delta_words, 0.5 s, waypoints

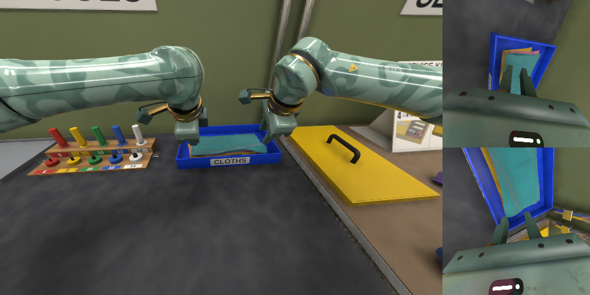R 131 222 383, -4 88 48, -9 -48 87, 34. L -81 225 361, -5 87 49, -8 -49 87, 17. Base. Head -6 36. Camera 317, 0 58 81, 100 0 0

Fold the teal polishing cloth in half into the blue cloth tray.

R right 25 up 62 near 72 tipnear 5 open 52 L left 8 up 64 near 73 tipnear 5 tipright 1 open 70 B500500500
